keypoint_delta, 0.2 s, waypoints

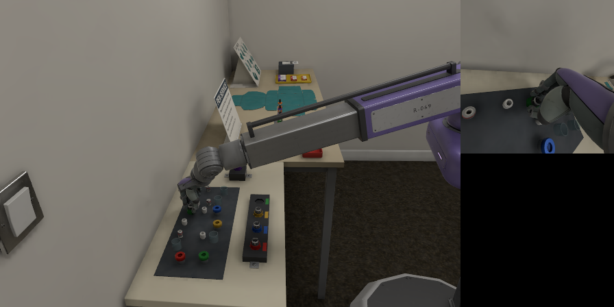R -164 644 897, 0 100 0, -63 0 78, 19, tips 15 29 122, 24 62 123, 7 64 123, -8 29 69, -17 31 59. Base. Camera 671, -3 46 89, 100 6 0

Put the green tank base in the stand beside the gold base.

R512477502492499512510500488t502514495i499493498m500493497r500500496l500500499 B500500500
